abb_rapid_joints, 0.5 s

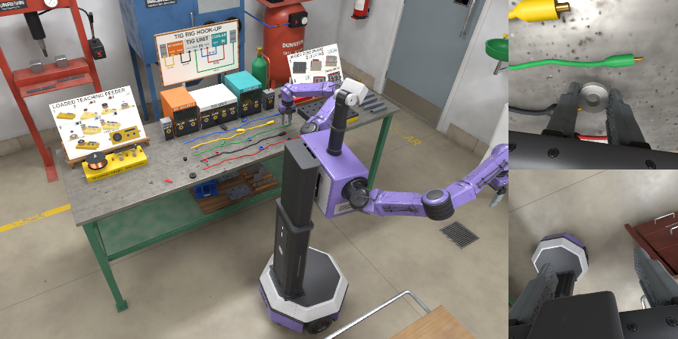R joints 143 53 52 75 69 132 147, 516 -402 1123, 0 0 -100, 0 -100 0, 94. L joints 119 21 -91 113 93 -84 157, 108 638 909, 0 0 -100, 99 -11 0, 34. Torso joints 674. Base. Camera -721 -1121 2197, 25 71 -65, 94 -33 0
T_ROB_R: MoveAbsJ [143.4,52.6,51.7,75.3,68.6,131.9,147.4], vmax, fine, tool0;
T_ROB_R: g_MoveTo 94.0;
T_ROB_L: MoveAbsJ [118.6,21.0,-91.1,113.4,92.9,-84.5,156.9], vmax, fine, tool0;
T_ROB_L: g_MoveTo 33.7;
Set_torso [674.1];
Set_base [0.0,0.0,0.0];

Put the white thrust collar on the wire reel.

T_ROB_R: MoveAbsJ [143.3,52.8,51.8,75.5,68.6,131.7,147.6], vmax, fine, tool0;
T_ROB_L: MoveAbsJ [124.4,15.7,-99.0,104.5,87.3,-97.0,153.3], vmax, fine, tool0;
T_ROB_L: g_MoveTo 23.6;
Set_torso [675.3];
